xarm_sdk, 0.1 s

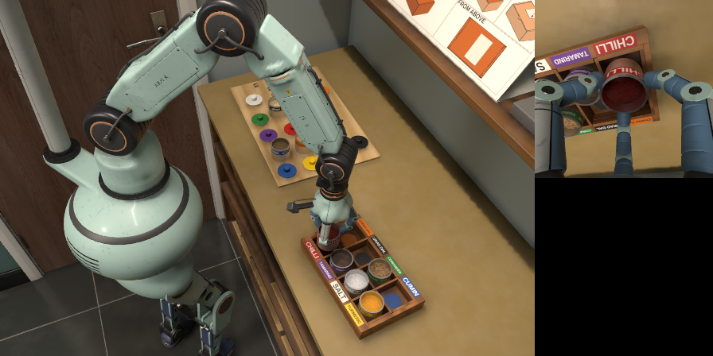R 178 -426 94, 0 1 -100, 95 30 0, 48, tips 0 -32 146, 28 16 146, -28 16 146. Base. Camera -447 -759 1090, 51 42 -75, 60 -80 -4
arm.set_servo_cartesian([177.5, -425.8, 93.8, -179.9, -0.5, 107.5])
arm.set_gripper_position(286)
arm.move_thumb(0.0, -31.9, 145.9)
arm.move_index(27.6, 15.9, 146.1)
arm.move_middle(-27.7, 15.9, 145.9)
base.move(0.0, 0.0, 0.0)

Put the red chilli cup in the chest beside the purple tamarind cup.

arm.set_servo_cartesian([177.5, -425.8, 78.8, -180.0, -0.7, 107.5])
arm.set_gripper_position(198)
arm.move_thumb(0.0, -17.2, 140.7)
arm.move_index(7.8, 4.5, 137.6)
arm.move_middle(-7.7, 4.6, 137.4)
base.move(0.1, 0.0, 0.0)
